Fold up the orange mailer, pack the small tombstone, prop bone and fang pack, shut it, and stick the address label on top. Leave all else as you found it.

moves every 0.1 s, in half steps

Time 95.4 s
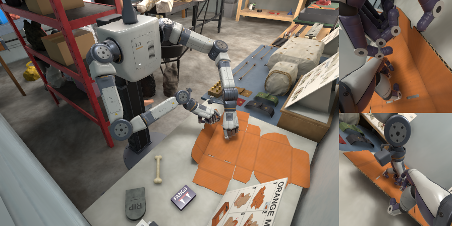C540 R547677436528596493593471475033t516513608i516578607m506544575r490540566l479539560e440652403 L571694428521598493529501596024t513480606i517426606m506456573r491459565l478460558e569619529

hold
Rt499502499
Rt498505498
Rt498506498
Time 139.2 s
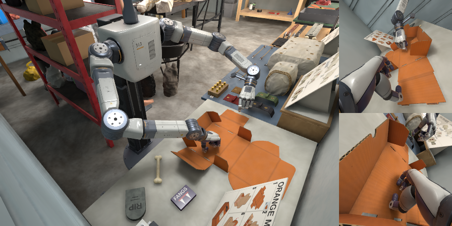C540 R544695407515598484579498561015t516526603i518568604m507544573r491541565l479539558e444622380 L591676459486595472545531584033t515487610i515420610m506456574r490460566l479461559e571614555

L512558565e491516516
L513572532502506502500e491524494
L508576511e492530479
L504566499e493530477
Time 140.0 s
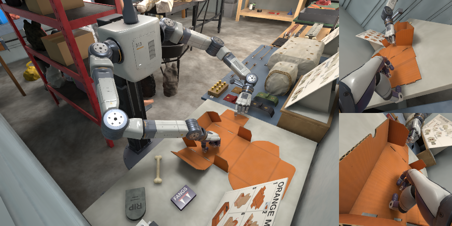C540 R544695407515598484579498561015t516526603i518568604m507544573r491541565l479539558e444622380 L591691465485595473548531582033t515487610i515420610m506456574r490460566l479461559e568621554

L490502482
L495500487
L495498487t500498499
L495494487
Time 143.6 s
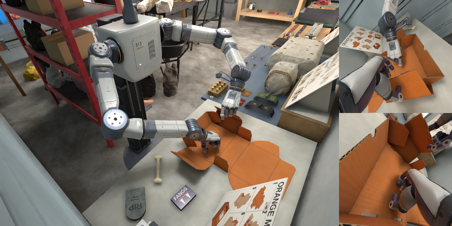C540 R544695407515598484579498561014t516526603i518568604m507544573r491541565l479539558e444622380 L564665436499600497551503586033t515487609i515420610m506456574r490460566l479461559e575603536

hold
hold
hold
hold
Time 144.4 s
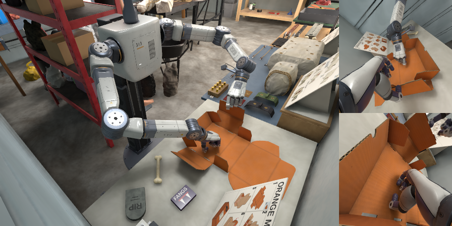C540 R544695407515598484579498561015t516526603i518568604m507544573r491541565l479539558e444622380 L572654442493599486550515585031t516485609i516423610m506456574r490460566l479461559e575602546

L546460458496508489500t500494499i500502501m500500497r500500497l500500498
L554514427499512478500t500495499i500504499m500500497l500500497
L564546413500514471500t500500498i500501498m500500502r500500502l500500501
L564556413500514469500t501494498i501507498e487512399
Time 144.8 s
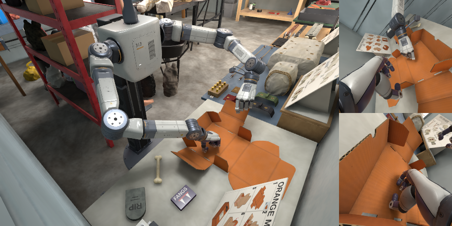C540 R544695407515598484579498561015t516526603i518568604m507544573r491541565l479539558e444622380 L583656429507599485559509581024t516481607i516426608m506456573r490460565l478461558e575602534

L559566420498512472500t500499499i501507498m500500502r500500501e482516404
L549578433499512476500t501496499i502511497m500500497r500500497l501500498
L534592456501506484500t501494500i500504500m500501500r499500500l501500500
L516598480500502492500t501498499i501503499r500500501
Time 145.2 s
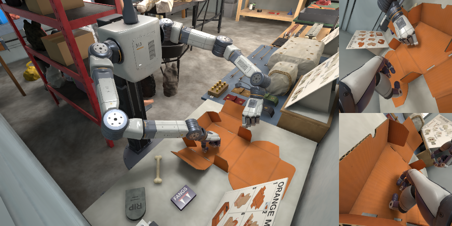C540 R544695407515598484579498561015t516526603i518568604m507544573r491541565l479539558e444622380 L591671419520597484564500577013t517474606i518435607m506457573r490460565l479461558e571607517

L507592494t501492497i501508497m500500499r500500499l500500499
L504572497t501498500i500500501m500499501r500500501l500500501
L503542495t500500501i499499502
Lt500501501i499495502
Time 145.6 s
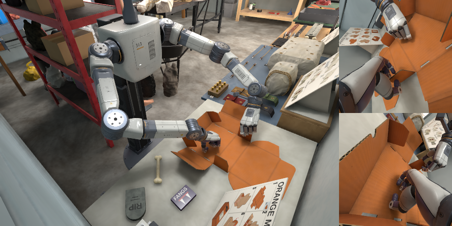C540 R544695407515598484579498561015t516526603i518568604m507544573r491541565l479539558e444622380 L591682418520597483564500577010t517472606i518437607m506456574r490460566l479461560e567615513

hold
L505504497t500496500i500505500
Lt500496500i500505500
Lt500496500i501505500
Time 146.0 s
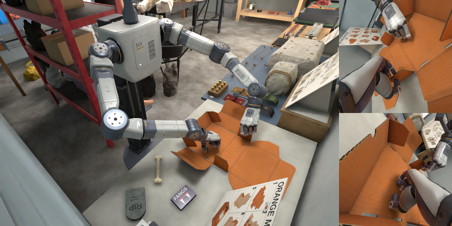C540 R544695407515598484579498561015t516526603i518568604m507544573r491541565l479539558e444622380 L591682419520596483564500577005t517468606i518439608m506456574r490460566l479461560e567615513

Lt500497500i501505500
Li501505500
Lt500498500i500505500
Lt500502500i500505500
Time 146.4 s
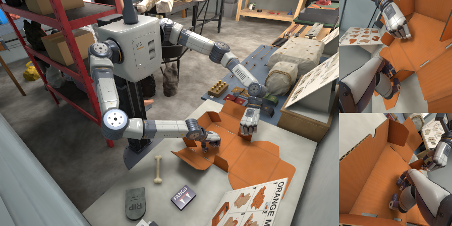C540 R544695407515598484579498561015t516526603i518568604m507544573r491541565l479539558e444622380 L591682419520596483564500577000t517466606i519445608m506456574r490460566l479461560e567615513

Li500505500
Lt501497498i501503498m500500499r500500499l500500499
Lt501489495i502508494m500500497r500500497l500500497
Lt502483492i503512491m500500497l501500497
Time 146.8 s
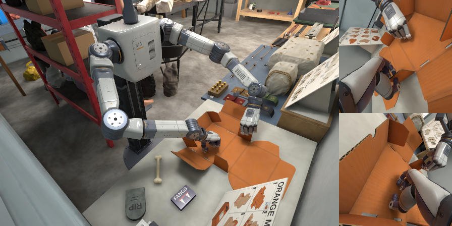C540 R544695407515598484579498561015t516526603i518568604m507544573r491541565l479539558e444622380 L591682419520596483564500577000t518464605i520450606m506456573r490460564l479461558e567615513

Lt502483492i502512492m500500497r500500497
L502504498500500500500t502483491i502513492m500500497r500500497l501499498
L489494506495500495500i503513491m500500497l501500498
L473486516492500489500i503514490m500500497r500500497l500500498e525482560
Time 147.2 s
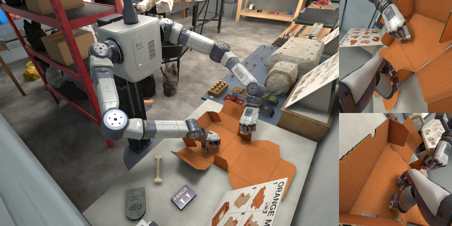C540 R544695407515598484579498561015t516526603i518568604m507544573r491541565l479539558e444622380 L590681419523596481564500577000t517463606i519449607m506456569r490460561l479460555e568614516

L463484528489500486500m500500497l500500498e529476578
L458488535487500486500m500500497r500499497l500500498e524476577
L455498540487500486500e518484576
L453506538487500486500t503483489i504516487m500500497r500499498l500499498
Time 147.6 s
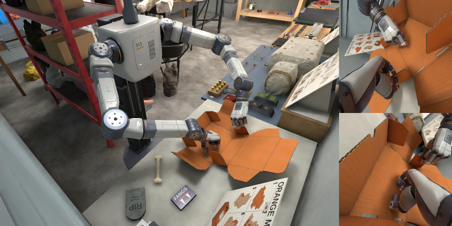C540 R543695407515598484579498562015t515526603i518568604m507544573r491541565l479539558e444622380 L582677426533590473564500577000t517463606i519449608m506455566r490459558l479460553e573610531

L455518538489502486500
L457530538489502488500
L460542535489500488500t504483490m500500499r499499499l500499499
L464552532489500488500
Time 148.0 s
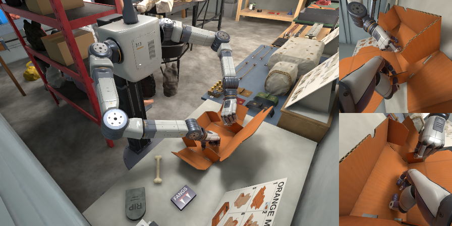C540 R543695407515598484579498562014t515526603i518568604m507544573r491541565l479539558e444622380 L575679432541584465564500577000t516463606i519449608m506455563r490459557l478459552e573610541

L477556519494502491500
L491554508i504516488r500498499
L504542499
hold
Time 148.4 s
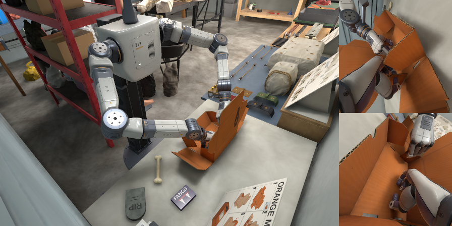C540 R543695407515597484579498561014t515527603i518568604m507544573r491541565l479539558e444622380 L571685435545581462565500576000t517463606i519449607m507455561r490457556l478459551e572614545

hold
R495496495 Li503515490
R495454497 Lt502484492i503513491
R502414498 L511528496t502485493i503512492
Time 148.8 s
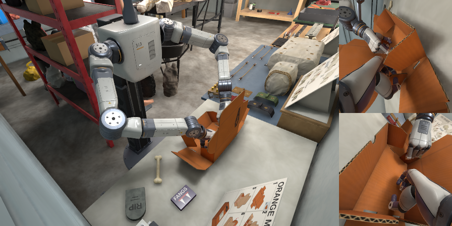C540 R542689407513598484579499561018t517524606i517570607m507544573r491541565l479539558e443621379 L572685434545581462564500576000t517463606i519449607m506454561r490457556l478459551e572614545

R502392500m500500502r500499501l500500501 Lt502486494i503512493
R490398502500502498500e479448476 Lt502487493i503511493
R477410499498504492500 Lt502487494
R448442495498510482500 Lt502488494i502510494
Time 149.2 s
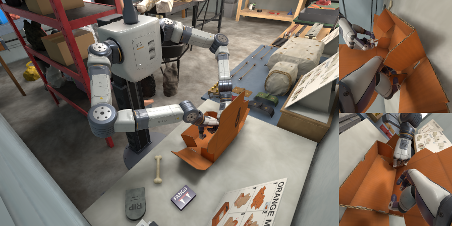C540 R539669407517597482580497560018t517524607i517570607m507544575r491540566l479539559e438611374 L572685434545581462565500576000t517463606i519449607m506454561r490457556l478459551e572614544

R419472492499514474500
R400490492500518469500
R404498491499516467500t500501500
R436524495499510478500t500503499i500498499m500500499
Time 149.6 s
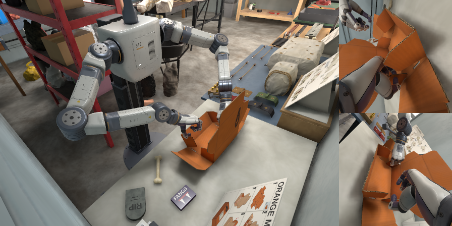C540 R520666406535591479584479551018t517524606i517570607m507544575r491540566l479539559e412612373 L572685434545581462565500576000t517463606i520449607m506454561r490457556l478459551e572614544

R471552498500504490500t501505500i501496501
R496564499i501496501
R504560497t500499500i500500501
R504540497t500502499i500497499r499501499l500500499
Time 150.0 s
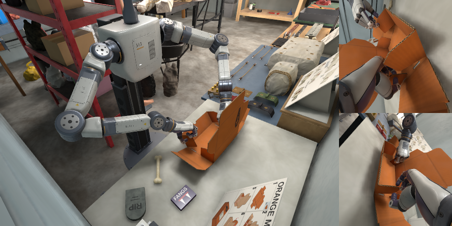C540 R518676406537590478583477550013t517527606i518567608m507544574r491540566l479539559e406618375 L572685434545581462565500576000t517463606i520449607m506454561r490457556l478459551e572614544

Rt500501500i500498500m500500501r499500500l500500501
Rt500501500i500496499m500499500l500501500
Rt500504499i501493498m500500497r500500497l500500498
Rt501508497i502491496m500500497l501500497
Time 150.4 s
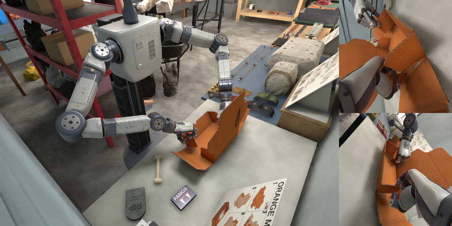C540 R518677406537590478584477550006t517531605i518561606m507544572r490540564l478539558e406619376 L572685434545581462565500576000t517463606i520449607m506454561r490457556l478459551e572614544

Rt501509497i502491497m500500497l501500497
Rt501507498i501494498m500500497r500500497l501501498
Rt500505499i500495499m500500497l501501498
Rt500505499i500495499m500500497r500500497l500500498
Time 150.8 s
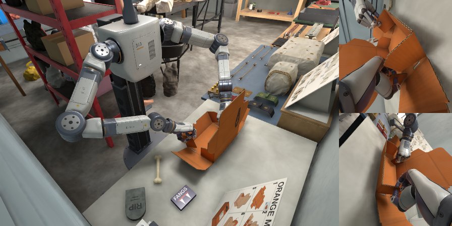C540 R518677406537590478584477550000t518538604i519555605m507544568r490540561l479540555e406619376 L572685434545581462565500576000t517463606i520449607m506454561r490457556l478459551e572614544

R505504497502500502500t501505498i501494498m500500497r500501497l500500498
R512508491511500512500t501506497i501493497m500500497l500500498
R519510486519500523500t501507497i501492496m500500497r500501498l500501498
R523512481524502528500m500501498r500501498l500501498
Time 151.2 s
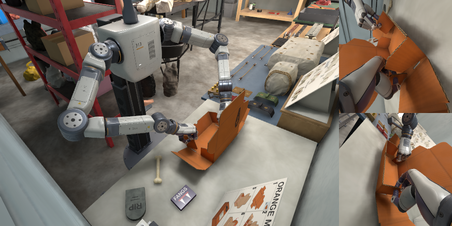C540 R519678405531594484585480549000t517538604i519554606m507544564r490541558l479540553e410615374 L572685434545581462564500576000t517463606i520449607m506454561r490457556l478459551e572614544

R523514481524502528500m500501498
R521516481525500530500t502508497i502492496r500501499l500501499
R521516483527500529500r500501499
R521518483526500527500e551496500
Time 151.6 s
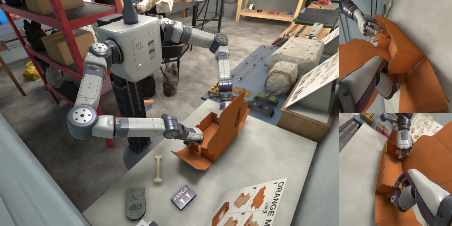C540 R522680402509600502588491546000t517539604i521554607m507545562r490542556l478542551e421610372 L572685434545581462564500576000t517463606i520449607m506454561r490457556l478459551e572614544

R521520483526500527500
R518522486524500526500t502508497i500491495r499501500
R514524491521502522500
R507528496511502514500
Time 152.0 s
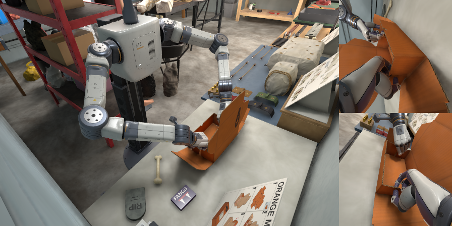C540 R524682401494598517589498545000t517538605i520553607m507545562r489543555l478542551e430612373 L572685434545581462564500576000t517463606i520449607m506454561r490457556l478459551e572614544

R502536500 Lt501491496i501507496
R500538498501500504500 L502520502t500497499i500503499m500500501
R500538498 L503514504502498502500t501501500i500499500
Ri500493497 L503506504t501504501i500497500
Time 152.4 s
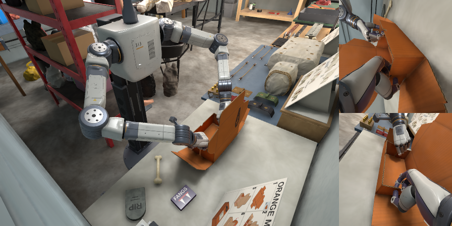C540 R525683401495599516589496546000t516537606i520552606m507545562r489542555l478542551e430613373 L571685435545581463564500577000t517464606i519448608m506454561r490457556l478459551e572614544

L501494504500498502500t501506501i500495499
L501464506t499514501i498483499m500501502r500502503l500500503
L506436511500498502500t499510500i497479498m500502507r500504505l500501503
L533426520506496507500t500506500i498487500m500500507r500501505l501502506
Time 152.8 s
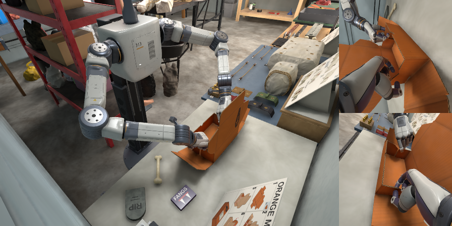C540 R525683401496599516589496546000t516536606i519552606m507545562r489542555l478542551e430613373 L571676437545582464563500578019t516476607i517429607m506456566r490460560l478459554e572612548

L558440523511494514500t500501499i499497500m500500506r500500503l501501503
L572464503511496512500i500502501m500500506r500500502l500500503
L564486483506498509500r500500502l500500502
L534498485m500501503r500500502
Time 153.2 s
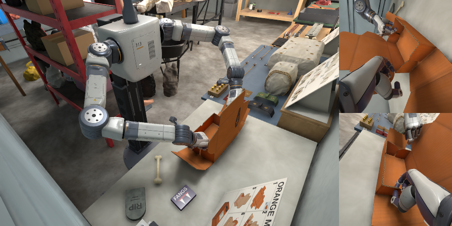C540 R525683401496599516589496546000t516536606i519552606m507545562r489542555l478542551e430613373 L583669439540586469561501579019t517477606i517429608m506456573r490459563l478460558e574604549

L503498504503498504500i500501500r500500502e502488508
L486488521502496510500r500500502l501500501e501482524
L483474528500492518500r500500502
L484466530500490529500
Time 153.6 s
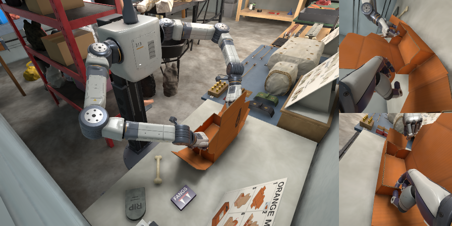C540 R525683401496599516589496546000t516536606i519552606m507545562r489542555l478542551e430613373 L579664444534589470558505582018t517476606i517430608m506456574r490459565l479460559e574601553

L484460532501488533500l500501501
L484458532503488532500
L484460532502490530500
L492476518500494520500
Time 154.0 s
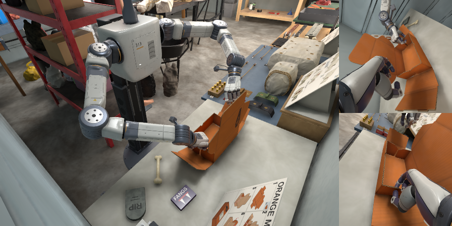C540 R525683401496599516589496546000t516536606i519552606m507545562r489542555l478542551e430613373 L574656451517595472549516586018t517476606i517430608m506456574r490459566l479461560e573599561

hold
L505506495501500504500
hold
hold
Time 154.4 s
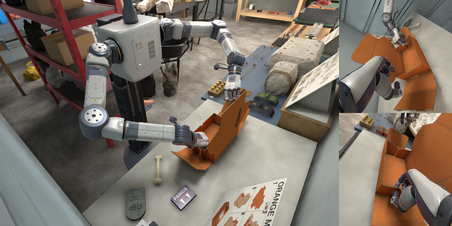C540 R525683401496599516589496546000t516536606i519552606m507545562r489542555l478542551e430613373 L574655451515595472548518586018t517476606i517430608m506456574r490459566l479461560e573599563

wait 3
L507506492
L509506492
hold
hold
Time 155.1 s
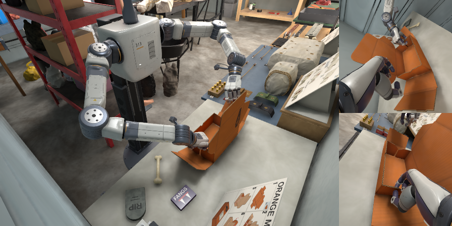C540 R525683401496599516589496546000t516536606i519552606m507545562r489542555l478542551e430613373 L574655451515595472548518586018t517476606i517430608m506456574r490459566l479461560e573599562

hold
Lt501500501i500499502m500500501
Lt501505509i500492511m499499512
Lt502518517i502478517m498490532
Lt500528516i502470513m499462546
Lt499529507i505476504m501441536
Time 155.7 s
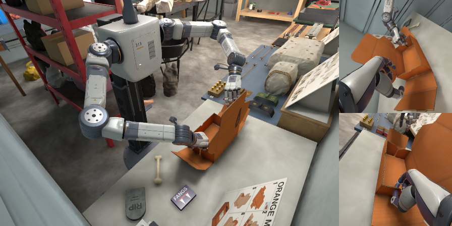C540 R525683401496599516589496546000t516536606i519552606m507545562r489542555l478542551e430613373 L574655451515595472548518586053t518494623i518406625m504445609r490459566l479461560e573599562

Lt497518500i506488499m502456517
Lm502476501
Lm500489499
Lm500493500
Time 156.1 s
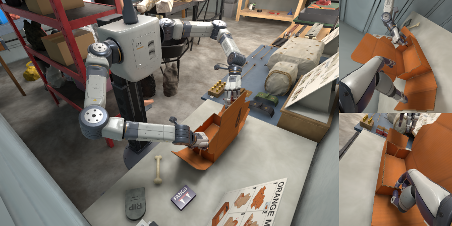C540 R525683401496599516589496546000t516536606i519552606m507545562r489542555l478542551e430613373 L574655451515595472548518586096t516511623i523396625m506399625r490459566l479461560e573599562

hold
hold
L505506495
L515502511500498508500t500498501i500501500m500503500
L531492539494496522500
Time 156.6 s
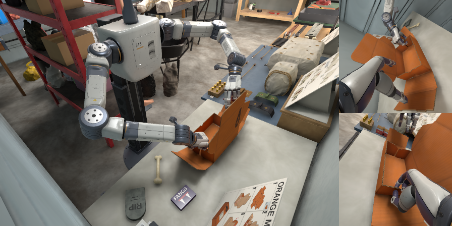C540 R525683401496599516589496546000t516536606i519552606m507545562r489542555l478542551e430613373 L574655452513595472548518586096t515511623i524397625m506394625r490459566l479461560e572599563

L547484560491494535500t500497501i500501500m500501500
L551482567488494539500t500492502m500501501l500500499
L553490567487494535500t500495501i500499499m500505500l500499500e478508552
L552502565486490530500m500505500
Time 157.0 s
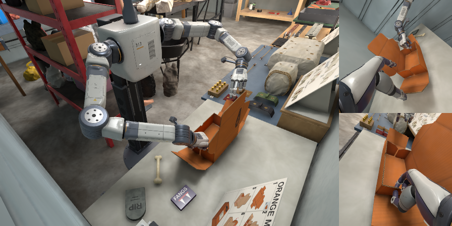C540 R525683401496599516589496546000t516536606i519552606m507545562r489542555l478542551e430613373 L582651465493593464538536585089t516504625i523403627m506398626r490459566l479461559e568601575

L556520564486486523500t499498499
L556540564487482515500i501497498m500505500
L550562553487484507500t500497500i501503498l500501500
L538582535487488505500t500496500m500505500e478552513
